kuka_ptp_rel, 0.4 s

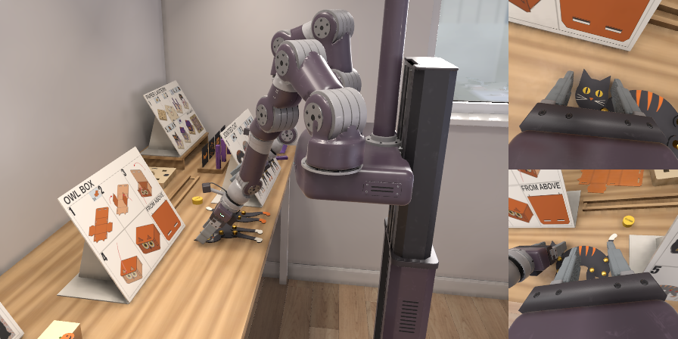R joints 33 10 88 89 139 54 -7, 375 -256 946, 73 15 -66, 20 -98 1, 50. L joints -50 54 79 22 -91 29 -43, 434 -89 821, 61 2 -79, 4 -100 1, 70. Torso joints 845. Base. Camera 52 1136 1478, 17 -93 -33, -98 -18 0

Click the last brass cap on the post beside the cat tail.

L: PTP_REL {A1 0.01, A2 0.68, A3 -0.41, A4 -0.21, A5 0.00, A6 0.01, A7 0.00}
